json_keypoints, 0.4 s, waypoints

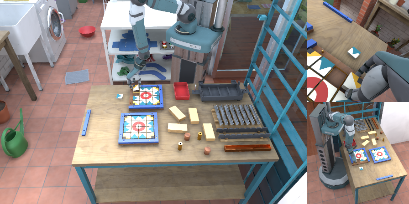R 386 -183 54, 5 29 -95, 55 -81 -22, 23, tips 16 19 125, 15 69 125, 7 44 65. Base. Camera 1339 546 1067, -61 -37 -70, -52 85 0
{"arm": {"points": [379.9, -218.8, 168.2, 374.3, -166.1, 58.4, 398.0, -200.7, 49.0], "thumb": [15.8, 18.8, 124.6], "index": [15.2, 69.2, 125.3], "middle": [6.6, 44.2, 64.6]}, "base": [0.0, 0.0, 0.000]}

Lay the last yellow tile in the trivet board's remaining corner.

{"arm": {"points": [380.8, -218.2, 155.2, 379.1, -171.6, 43.7, 394.8, -194.4, 37.5], "thumb": [15.6, 27.4, 123.7], "index": [16.1, 61.4, 123.6], "middle": [6.6, 43.3, 64.5]}, "base": [0.1, 0.0, 0.000]}
